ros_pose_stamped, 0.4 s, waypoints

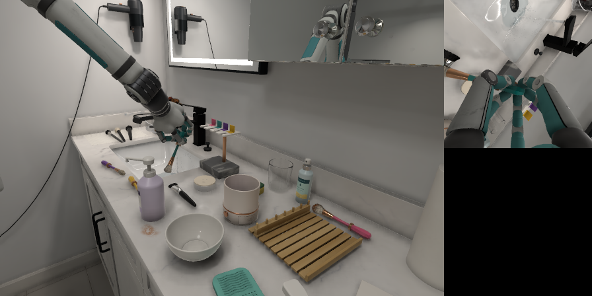R 548 -377 172, 71 -5 -70, 51 -64 57, 22, tips 0 -23 145, 14 -5 146, 11 15 143, -10 12 146, -21 -5 145. Base. Camera -173 -737 415, 90 27 -34, 29 -96 2
pose: {position: {x: 0.5482, y: -0.3770, z: 0.1718}, orientation: {x: 0.839, y: 0.381, z: 0.342, w: 0.184}}
gripper: {position: 0.0215}
thumb: {thumb_x: 0.0000, thumb_y: -0.0225, thumb_z: 0.1452}
index: {index_x: 0.0135, index_y: -0.0050, index_z: 0.1459}
middle: {middle_x: 0.0105, middle_y: 0.0154, middle_z: 0.1434}
ring: {ring_x: -0.0097, ring_y: 0.0116, ring_z: 0.1460}
little: {little_x: -0.0208, little_y: -0.0046, little_z: 0.1451}
base: {forward: 0.0000, left: 0.0000, turn_left: 0.000}

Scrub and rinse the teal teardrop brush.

pose: {position: {x: 0.6570, y: -0.3226, z: 0.1418}, orientation: {x: 0.850, y: 0.201, z: 0.478, w: 0.097}}
gripper: {position: 0.0069}
thumb: {thumb_x: -0.0020, thumb_y: -0.0095, thumb_z: 0.1382}
index: {index_x: -0.0062, index_y: 0.0043, index_z: 0.1319}
middle: {middle_x: 0.0048, middle_y: 0.0080, middle_z: 0.1388}
ring: {ring_x: 0.0042, ring_y: -0.0019, ring_z: 0.1350}
little: {little_x: 0.0012, little_y: -0.0126, little_z: 0.1341}
